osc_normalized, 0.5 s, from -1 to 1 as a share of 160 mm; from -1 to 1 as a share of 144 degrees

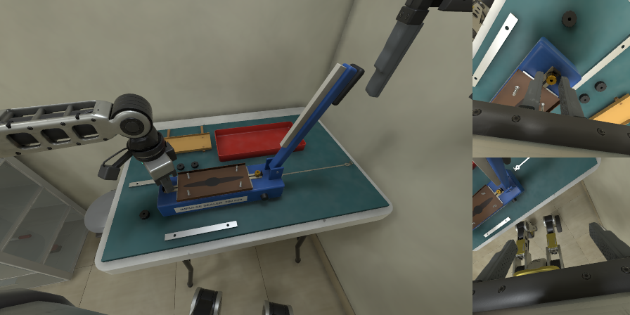R 358 -184 397, 0 0 -100, 0 -100 0, 110. L 355 237 107, 0 1 -100, 66 75 1, 25. Base. Head 9 47. Camera 119 13 495, 67 11 -73, 16 -99 0

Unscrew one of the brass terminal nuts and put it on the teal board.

[0.000, 0.000, 0.000, 0.000, 0.000, 0.000, -1.00, 0.000, 0.000, 0.000, 0.000, 0.000, -0.002, 1.00, 0.000, 0.000, 0.000, 0.000, 0.000]
